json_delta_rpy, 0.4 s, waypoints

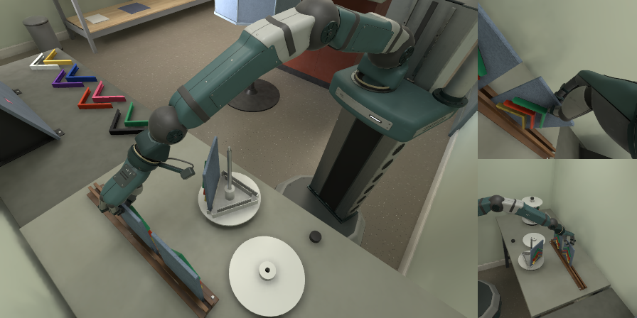R 859 -7 194, 21 -25 -94, 94 33 12, 3, tips 15 37 124, 20 54 125, 4 55 125. Base. Camera 793 381 706, -35 -56 -75, -86 51 3

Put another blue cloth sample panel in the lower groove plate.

{"arm": {"position": {"x": 0.1, "y": 0.2, "z": 39.0}, "rotation": {"roll": 0.0, "pitch": -0.1, "yaw": 0.0}, "grip": 0.00, "thumb": {"thumb_x": 2.1, "thumb_y": 17.1, "thumb_z": -6.2}, "index": {"index_x": -0.6, "index_y": -11.9, "index_z": -5.0}, "middle": {"middle_x": 0.4, "middle_y": -5.4, "middle_z": -2.6}}}
